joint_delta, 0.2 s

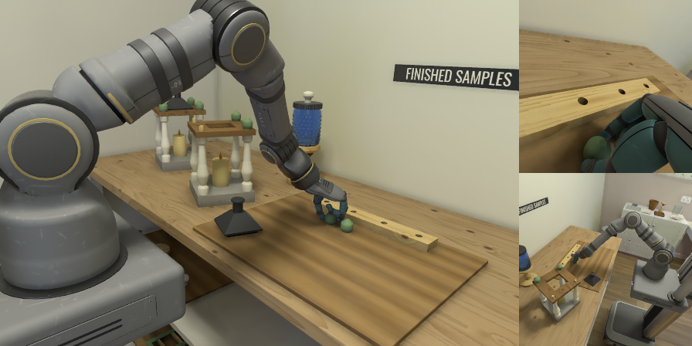R joints 14 55 30 92 81 -44 -34, 614 15 846, 30 17 -94, 50 -87 1, 13, tips 13 21 105, 12 57 106, 5 36 62. Torso joints 578. Base. Camera -38 -480 1199, 63 72 -30, 76 -65 2

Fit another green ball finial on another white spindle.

R500499501500501499499487t501510497i502490497m500500497 B500500500
